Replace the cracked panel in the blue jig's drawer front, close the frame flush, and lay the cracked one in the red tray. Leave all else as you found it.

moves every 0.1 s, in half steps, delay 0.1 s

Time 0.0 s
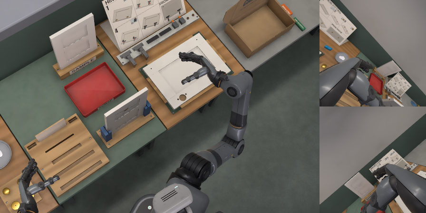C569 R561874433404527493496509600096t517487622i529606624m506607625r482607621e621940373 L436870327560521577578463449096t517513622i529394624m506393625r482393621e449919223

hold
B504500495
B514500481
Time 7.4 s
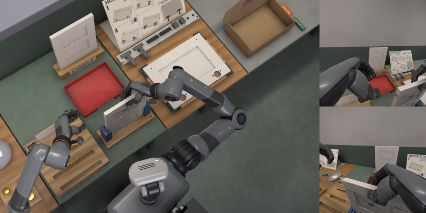C569 R505900407448578464439496579009t517533623i525559624m506558625r487557621e618915396 L462888379551574544557508418031t517477624i526429624m506429625r485429621e410908278

R503456503 L502500500
R523458521 L514502507
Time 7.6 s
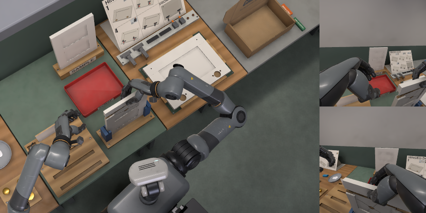C569 R505895407448577464439496579009t517533623i525559624m506558625r487557621e617912398 L462888379551574544557508419031t517477624i526429624m506429625r485429621e410908278

R545462543 L529504518
R565478559e507522484 L549506532e504492552
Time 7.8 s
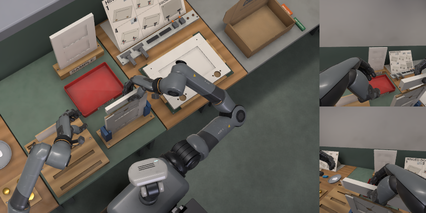C569 R512890413448577464439496579009t517533623i525559624m506558625r487557621e617913398 L466888382552574544557508419031t517477624i526429624m506429625r485429621e410907281

R576492568m500487494 L566508544e509488572
R579500572 L576510552e513482581
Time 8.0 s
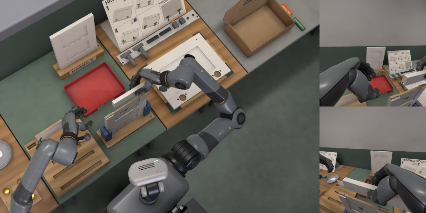C569 R518890419448577463439496579009t517533623i525559624m506558624r487557621e618917396 L472889386552574543557508418031t517477624i526429624m506429625r485429621e411906289

R579500572 L580512553e517478582
R579500572 L584516552e527480586
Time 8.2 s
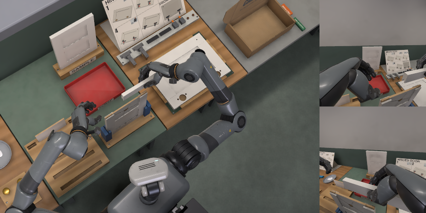C569 R527890427448577463439496579008t517533623i525559624m506558624r487557621e619919394 L481891392552574543557508418031t517477624i526429624m506429625r485429621e413903298

R576500570 L581518549e531484581
R571500565501500498500 L576520542e533488570
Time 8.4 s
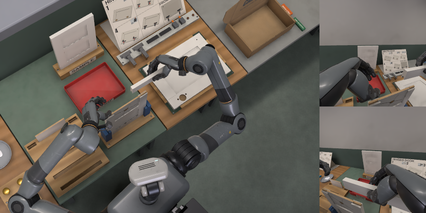C569 R538890437448577463439496579009t517533623i525559624m506558624r487557621e619920393 L492893398551574543557508418031t517477624i526429624m506429625r485429621e417902307

R563498557 L566522536e530490557
R545498541 L549520525e524496542
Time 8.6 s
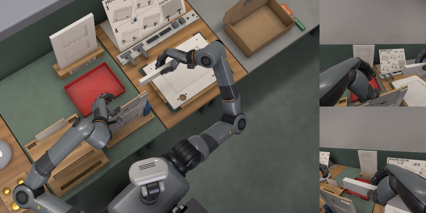C569 R543890441448577463439496579008t517533623i525559624m506558624r487557621e619920393 L498895401551574543557508418031t517477624i526429624m506429625r485429621e420900314

R529498526 L530514513
R513498511 L514506505
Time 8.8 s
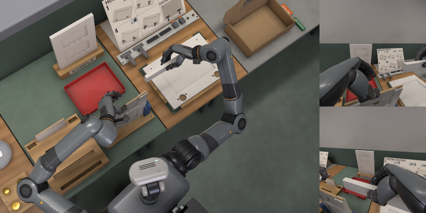C569 R547890445448577463439496579009t517533623i525559624m506558624r487557621e619919393 L502897403551574543557508418031t517477624i526429624m506429625r485429621e422900317

hold
hold
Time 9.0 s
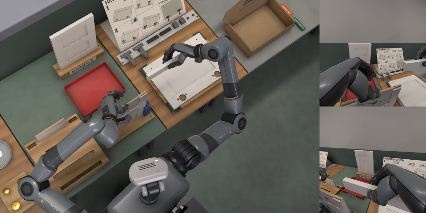C569 R547890445449578464439496579009t517533623i525559624m506558624r487557621e619919394 L502897404551574543557508418031t517477624i526429624m506429625r485429621e422900317

hold
Rt504534484
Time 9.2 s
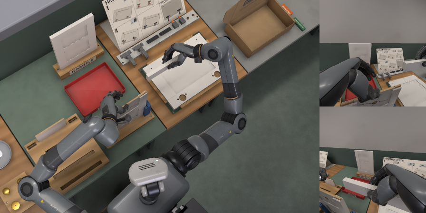C569 R547890445449578464439496579009t517533623i525559624m506558624r487557621e619919394 L502897403551574543557508418031t517477624i526429624m506429625r485429621e422900317

L505506503t500495500i500504500m500505500r500505500
L516518507
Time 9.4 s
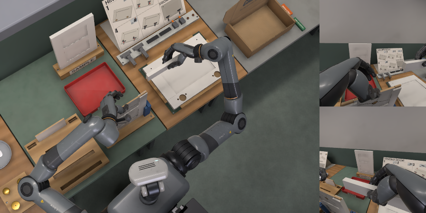C569 R547890445449578464439496579009t517533623i525559624m506558624r487557621e619919394 L502898404551574543557508418030t517476624i526430625m506429625r485430621e422901318

L518536508i500504500m500505500r500505500
L512560505t500496500i500504500m500505500r500505500
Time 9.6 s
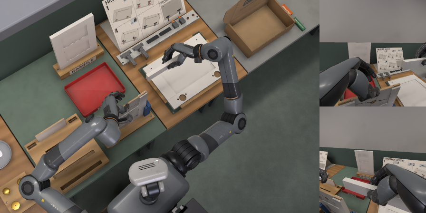C569 R547890445449578464439496579009t517533623i525559624m506558624r487557621e619919394 L504901405551574543557508418023t517473624i525433624m506433625r486434621e423902319

L502566501t500496500i500504500m500505500r500505500
L498552499t500496500i500504500m500505500r500505500
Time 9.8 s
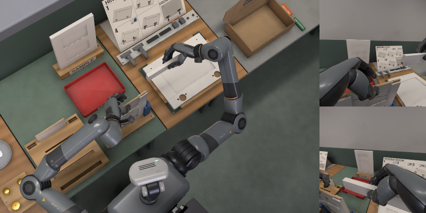C569 R547890445449578464439496579009t517533623i525559624m506558624r487557621e619919393 L505909405552574543557508418018t517471624i525435625m506436625r486437621e423905317

L500530498t500496500i500505500m500505500r500505500
Lt500496500i500505500m500505500r500505500
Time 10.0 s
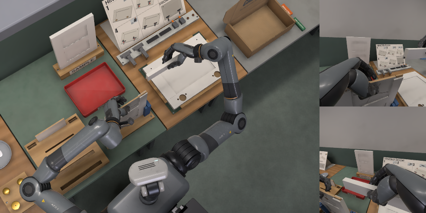C569 R547890445449578464439496579009t517533623i525559624m506558624r487557621e619919394 L505913405552574543557508418013t517468624i525437625m506439625r486439621e423907316

Lt500496500i500505500m500505500r500505500
Lt500496500i500505500m500505500r500506500
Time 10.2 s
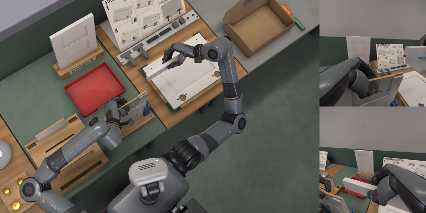C569 R547890445449578464439496579009t517533623i525559624m506558624r487557621e619919394 L505913405552574543557508418007t517465624i525441625m506443625r487443621e423907316

Lt500496500i500505500m500505500r500506500
Lt500495500i500505500m500505500
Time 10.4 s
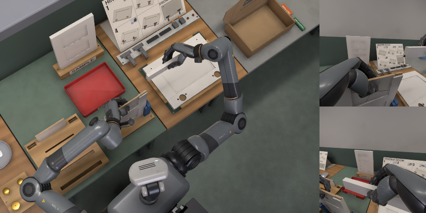C569 R547890445449578464439496579009t517533623i525559624m506558624r487557621e619919394 L505913405552574543557508418004t517465624i524443625m506445625r487446621e423907316

Lt499500500i499505500m500501500
Rt504534485m500486493 Lt501486495i499507497m500504497r500503499
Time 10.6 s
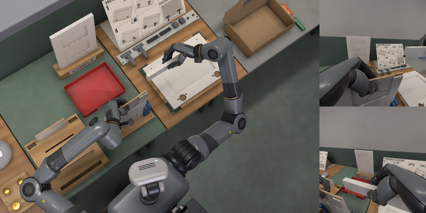C569 R547890445449578464439496579009t517533623i525559624m506558624r487557621e619919394 L505913405552574543557508418003t517465624i524445625m506446625r487447622e423907316

Lt503472487i499513493m500507495r500505498
Lt506462480i499518490m500510494r500506497
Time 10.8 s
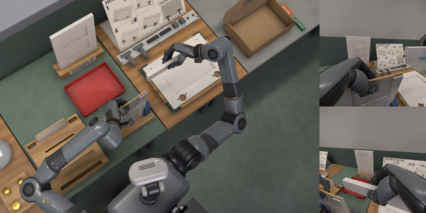C569 R547890445449578464439496579009t517533623i525559624m506558624r487557621e619919393 L505913405552574543557508418001t517463624i524445625m506446624r487448621e423907316

Lt505464481
Li498520491m500511495
Lt505466482
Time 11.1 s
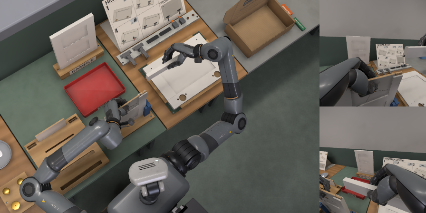C569 R547890445449578464439496579009t517533623i525559624m506558624r487557621e619919393 L505913405552574543557508418000t517462623i524445625m506446625r487448621e423907316

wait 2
L500484498e503500503
L500464498
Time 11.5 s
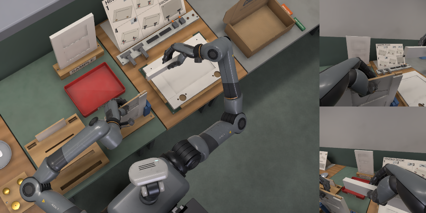C569 R547890445449578464439496579009t517533623i525559624m506558624r487557621e619919393 L505913405551574543557508418000t517462623i524445625m506446625r487448621e423907317

L500444500
L500432500
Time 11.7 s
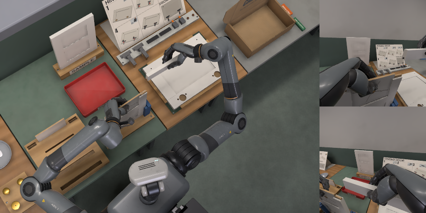C569 R547890445449578464439496579009t517533623i525559624m506558624r487557621e619919393 L505906405552574543557508418000t517462623i524445625m506446625r487448621e423904318

L500428500
L500428498
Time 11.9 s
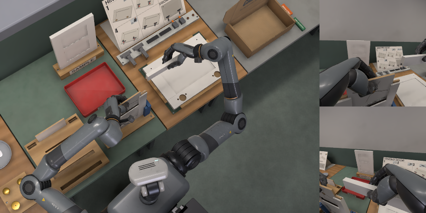C569 R547890445449578464439496579009t517533623i525559624m506558624r487557621e619919393 L505900405551574543557508418000t517462623i524445625m506446625r487448621e424900320

L500428498e510466516
L498426500e512466518
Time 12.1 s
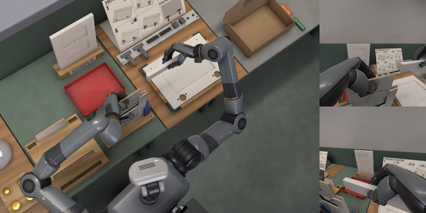C569 R547890445449578464439496579009t517533623i525559624m506558624r487557621e619919393 L505892405551574543557508418000t517462623i524445625m506447625r487448621e425896321

L488430511497500497500
L473436525493500496500
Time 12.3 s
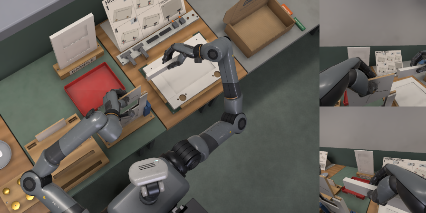C569 R547890445449578464439496579009t517533623i525559624m506558624r487557621e619919394 L504882406552574543557507418000t517462623i524445625m506447624r487448621e426892323

L447462545490500492500
L426490563487500487500
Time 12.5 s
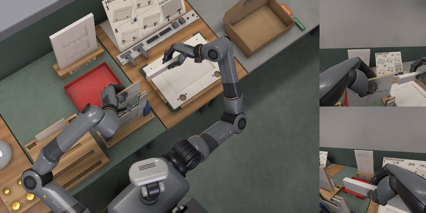C569 R547890445448578464439496579009t517533623i525559624m506558624r487557621e619919394 L501878409553575541557504418000t517462623i524445625m506447624r487448621e427890324

L418514571482500486500
L424530569482500486500e511526514
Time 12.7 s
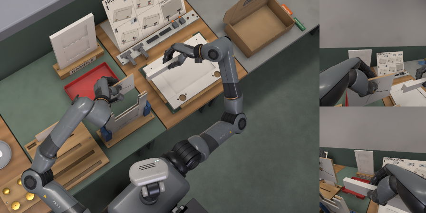C569 R547890445448578464439496579009t517533623i525559624m506558624r487557621e619919394 L492878416557574536557496418000t517462623i524445625m506447624r487448621e427891324

L438554558482500486500e509536510
L449576547482500486500e508536508
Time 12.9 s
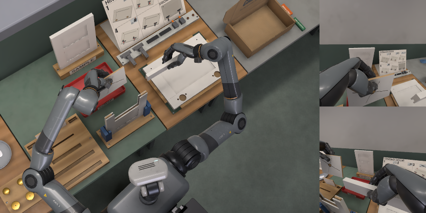C569 R547890445449578464439496579009t517533623i525559624m506558624r487557621e619919393 L483884425562573529556484419000t517462623i524445625m506447624r487448621e428895326

L461590534482498486500e504544501
R500498500 L467598526484498485500e507550503
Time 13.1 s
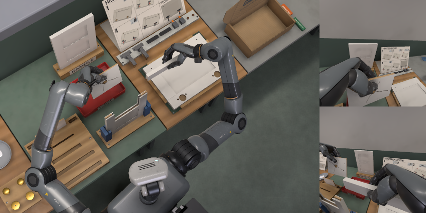C569 R547890445449578464439496579009t517533623i525559624m506558624r487557621e619919393 L478894429566571524555475421000t517462623i524445625m506447624r487448621e429899326

L473600523485500487500
L474602522485500487500t506466482i498521489
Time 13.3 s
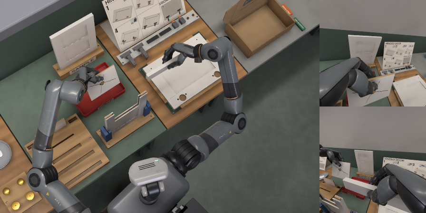C569 R547890445449578464439496579009t517533623i525559624m506558624r487557621e619919394 L476902431569570521554470422000t517462623i524445625m506447624r487448621e430905326

L476602522485500487500
L474602522485500489500
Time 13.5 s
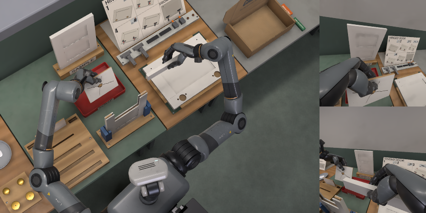C569 R547890445449578464439496579009t517533623i525559624m506558624r487557621e619919394 L473916434573567515552460424000t517462623i524445625m506447624r487448621e431909327

L474602522483500490500
L476600522483498488500
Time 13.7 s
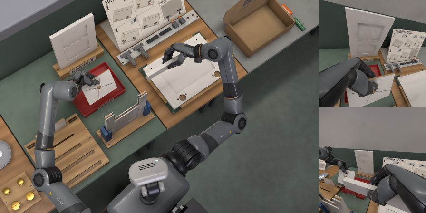C569 R547890445449578464439496579009t517533623i525559624m506558624r487557621e619919394 L470927436576564511550453427000t517462623i524445624m506447624r487448621e434912328

Rt504533485i498479490m500485492 L478594520485498489500
L479582517488500491500
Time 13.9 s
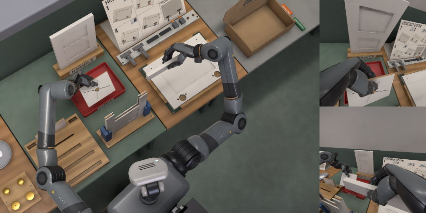C569 R547890445449578464439496579009t517533623i525559624m506558624r487557621e619919394 L468936438578562508548448430000t517462623i524445624m506447624r487448621e437915330

L485562514492500492500
L492540508495498495500
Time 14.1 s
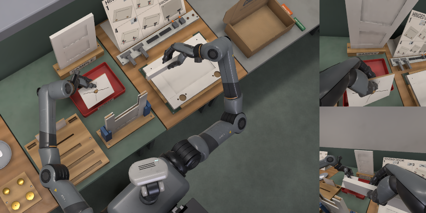C569 R547890445449578464439496579008t517533623i525559624m506557624r487556620e619919394 L466944440580559505546443432000t517462623i524445624m506447624r487448621e440916332

L497518503
hold
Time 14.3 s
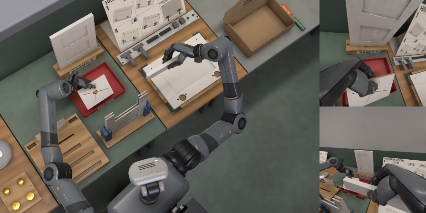C569 R547890445449578464439496579008t517533623i525559624m506557624r487556620e619919394 L465948441581558505546441433000t517462623i524445624m506447624r487448621e441916333

hold
hold
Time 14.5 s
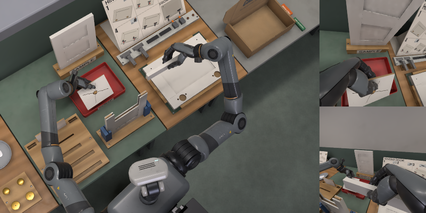C569 R547890445449578464439496579008t517533623i525559624m506557624r487556620e619919394 L465948441581558505546441433000t517462623i524445624m506447624r487448621e441916333

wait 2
L498498499
hold
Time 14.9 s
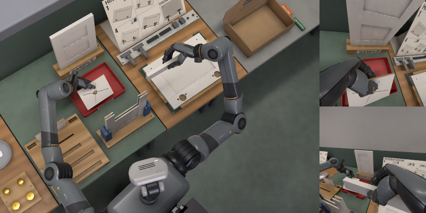C569 R547890445449578464439496579008t517533623i525559624m506557624r487556620e619919394 L465948441581558505546441433000t517462623i524445624m506447624r487448621e441916333

hold
hold
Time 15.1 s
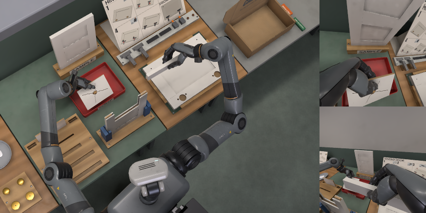C569 R547890445449578464439496579008t517533623i525559624m506557624r487556620e619919394 L465948441581558505546441433000t517462623i524445624m506447624r487448621e441916333

L500510500500502500500
L498524500502502500500
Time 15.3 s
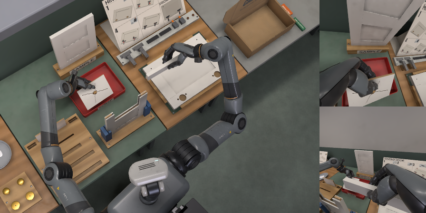C569 R547890445449578464439496579008t517533623i525559624m506557624r487556620e619919394 L465948441581558504546442433000t517462623i524445624m506447624r487448621e441916333

L498538500504502499500
L497544503504502501500
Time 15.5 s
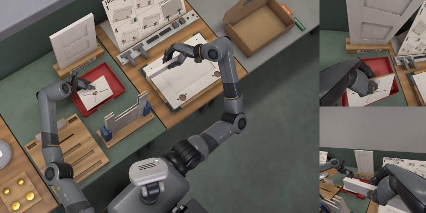C569 R547890445449578464439496579008t517533623i525559624m506557624r487556620e619919394 L465952441581558505545442432000t517462623i524445624m506447624r487448621e442918332

L499542502
L498536500502500500500
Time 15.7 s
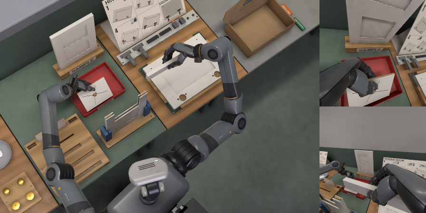C569 R547890445449578464439496579008t517533623i525559624m506557624r487556620e619919394 L464958441581558505545443431000t517462623i524445624m506447624r487448621e443919333

L500526498502500500500
L500516498
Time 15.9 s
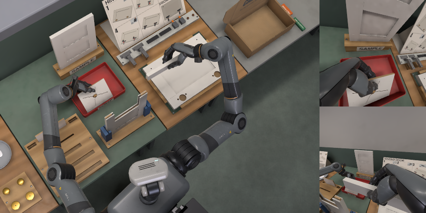C569 R547890445449578464439496579008t517533623i525559624m506557624r487556620e619919394 L464961441581558505545444431000t517462623i524445624m506447624r487448621e443921332

L500508500
hold
